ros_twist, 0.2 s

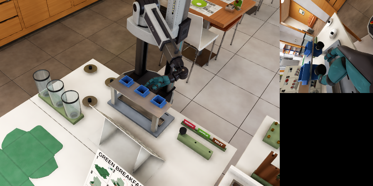R 481 398 928, 100 2 -2, 1 -87 -49, 54, tips 15 13 122, 24 81 123, 7 82 123, -8 31 77, -18 32 69. Base. Camera 1425 1010 2067, -55 -40 -73, -64 77 6

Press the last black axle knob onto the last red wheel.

twist: {linear: {x: 0.000, y: 0.000, z: 0.000}, angular: {x: 0.00, y: 0.00, z: 0.00}}
gripper: {position: 0.053}
thumb: {thumb_x: 0.000, thumb_y: 0.000, thumb_z: 0.000}
index: {index_x: 0.000, index_y: 0.000, index_z: 0.000}
middle: {middle_x: 0.000, middle_y: 0.000, middle_z: 0.000}
ring: {ring_x: 0.000, ring_y: 0.000, ring_z: 0.000}
little: {little_x: -0.001, little_y: 0.002, little_z: 0.006}
cmd_vel: {linear: {x: 0.000, y: 0.000}, angular: {z: 0.00}}
